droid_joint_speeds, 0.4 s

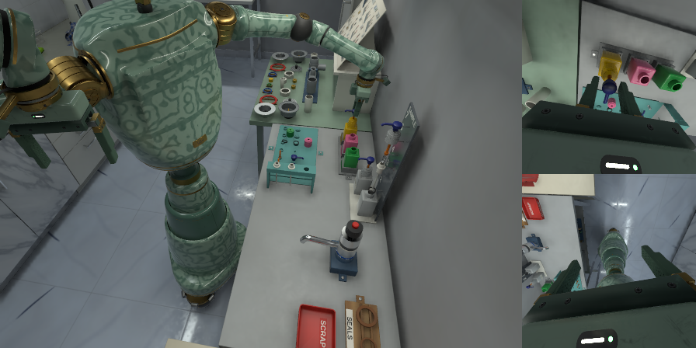R joints 158 78 -118 123 -118 147 -144, 278 -361 522, 0 0 -100, -72 -69 -1, 110. L joints 66 67 -81 55 118 -88 42, 423 601 168, -4 -3 -100, 49 -87 0, 35. Torso joints 457. Base. Camera 782 -453 880, -44 53 -72, 78 63 -1

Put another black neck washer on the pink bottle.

[0.00, 0.00, 0.00, 0.00, 0.00, 0.01, 0.00, 0.00, 0.05, 0.05, 0.01, 0.08, 0.01, -0.07, 0.07, 0.68, 0.000, 0.000, 0.000, 0.000]
